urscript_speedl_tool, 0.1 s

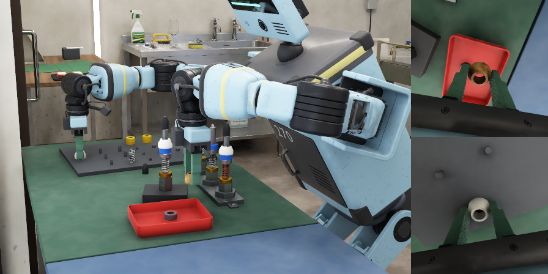R -376 504 1710, 0 100 0, 23 0 -97, 34. L -26 422 1254, 0 100 0, 34 0 -94, 34. Base. Camera 531, 0 25 97, 100 -1 0

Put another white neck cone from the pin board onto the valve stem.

speedl(in_tool([0.000, 0.000, 0.000, 0.00, 0.00, 0.00]), a=5) # right
rq_move(200) # right
speedl(in_tool([-0.020, 0.037, 0.040, 0.00, 0.00, 0.00]), a=5) # left
rq_move(254) # left
set_base([0.000, 0.000, 0.00])
